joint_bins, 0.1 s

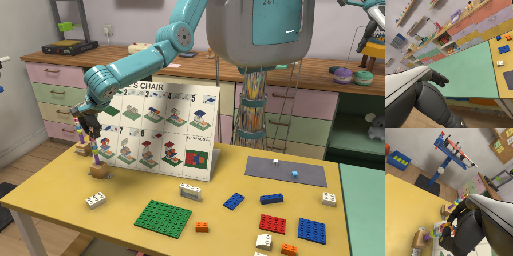R joints 35 29 60 42 -54 -87 97, 234 -699 148, 0 0 -100, -90 -43 0, 3, tips 18 34 106, 18 59 108, 6 45 63. L joints 47 44 -54 134 32 -99 66, 400 171 349, 0 0 -100, -100 0 0, 96, tips 15 12 123, 21 -106 124, 4 -106 125. Torso joints 523. Base. Camera 1033 -637 580, -83 27 -49, 32 95 -2

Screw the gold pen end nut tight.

114 118 127 154 141 140 93 16 128 127 129 128 128 128 128 128 128 128 128 128 128 128 128 128 255 128 128 128 128 128 128 128 128 128 128 128 128 128
